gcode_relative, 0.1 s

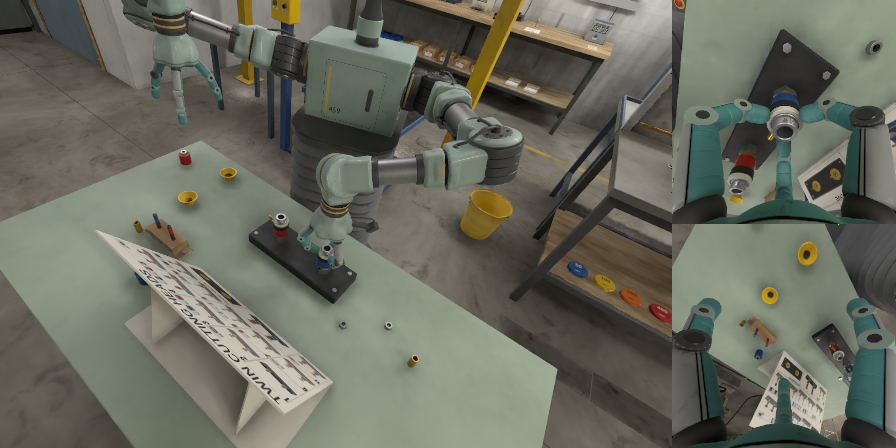R 345 -350 310, 0 0 -100, 0 100 0, 142, tips 0 -82 147, 71 41 147, -71 41 147. L 477 73 93, 0 0 -100, 75 66 0, 36, tips 0 27 132, 22 -13 132, -22 -13 132. Base. Camera 955 161 685, -70 -11 -71, -29 95 13

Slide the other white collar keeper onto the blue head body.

T2 G91 G1 X0.4 Y1.1 Z11.2 A0.0 B0.0 C0.0 S41.4
T2 M100 (thumb) 0.0 1.6 0.1
T2 M100 (index) 1.6 -0.8 0.2
T2 M100 (middle) -1.9 -1.0 0.2
